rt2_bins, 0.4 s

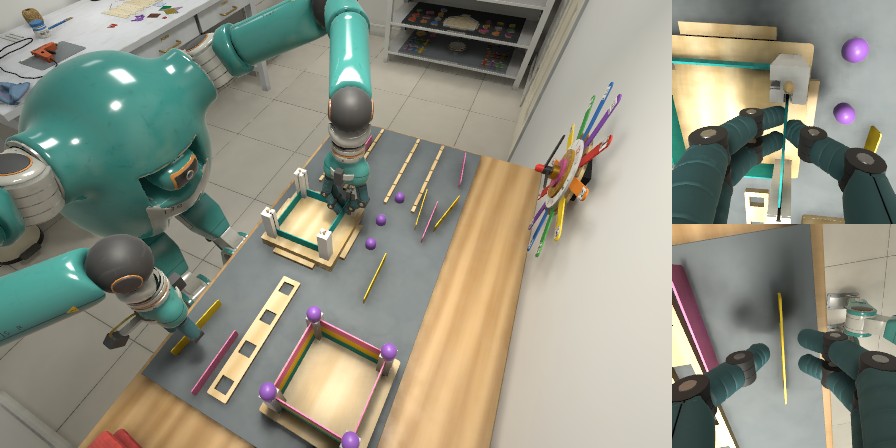R 408 -247 63, -8 0 -100, -100 2 8, 22, tips 0 -20 146, 12 19 147, -12 19 147. L 527 117 96, -4 -3 -100, 100 9 -4, 0, tips 0 8 144, 12 -6 146, -12 -6 146. Camera 774 -295 651, -34 51 -79, 85 52 -3

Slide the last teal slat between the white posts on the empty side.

0 128 128 128 128 128 128 210 128 128 128 128 128 128 128 128 128 128 128 100 128 128 128 255 128 128 128 128 128 128 128 128 128
